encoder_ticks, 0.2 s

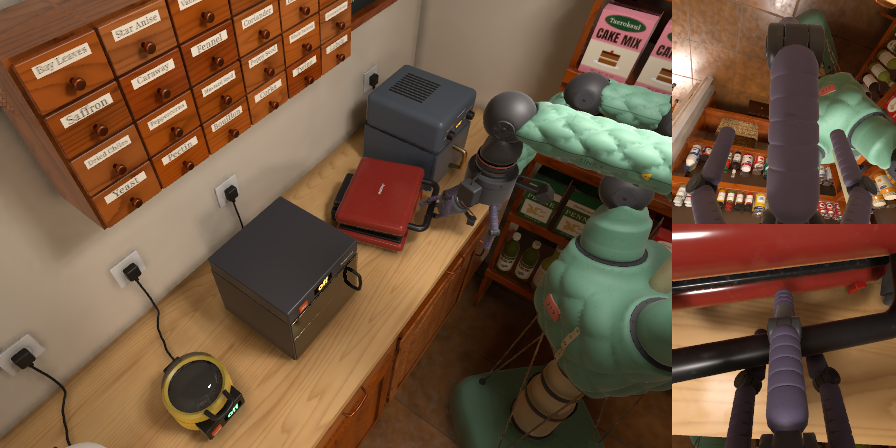R joints 38 -19 85 85 -151 32 104, 408 -462 81, 48 -47 -74, -15 -87 46, 36. L joints -35 29 0 71 -16 92 36, 495 -22 529, 0 0 -100, 0 -100 0, 102. Torso joints 393. Camera 825 517 1204, -8 -65 -76, -99 13 -1
2476,1832,3015,3019,331,2409,3232,36,1652,2377,2046,2854,1861,3095,2456,102,393

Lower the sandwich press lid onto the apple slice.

2481,1859,3016,3007,326,2416,3236,36,1653,2377,2046,2854,1861,3096,2455,102,392
